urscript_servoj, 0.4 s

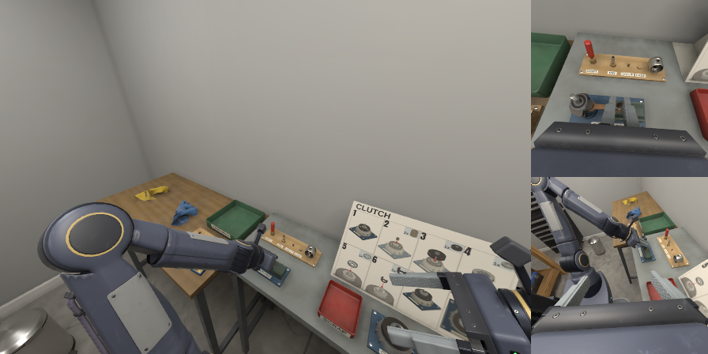R joints -45 -9 -28 107 33 73 109, 310 -58 1226, -3 84 -54, 98 -8 -17, 110. L joints 75 12 69 134 64 -16 87, 452 270 987, 72 -5 -70, -7 -100 0, 13. Torso joints 511. Base. Camera 50 47 1554, 76 46 -46, 52 -86 0
servoj([-0.7820, -0.1605, -0.4864, 1.8759, 0.5764, 1.2793, 1.9077]) # right
rq_move(0) # right
servoj([1.3084, 0.2127, 1.2059, 2.3308, 1.1117, -0.2759, 1.5163]) # left
rq_move(226) # left
set_torso([0.511])
set_base([0.000, 0.000, 0.0000])

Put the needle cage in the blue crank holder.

servoj([-0.7818, -0.1605, -0.4871, 1.8757, 0.5770, 1.2803, 1.9069]) # right
servoj([1.0949, 0.1962, 1.0038, 2.2657, 1.6108, -0.2760, 1.0591]) # left
rq_move(255) # left
set_base([0.000, 0.000, 0.0001])
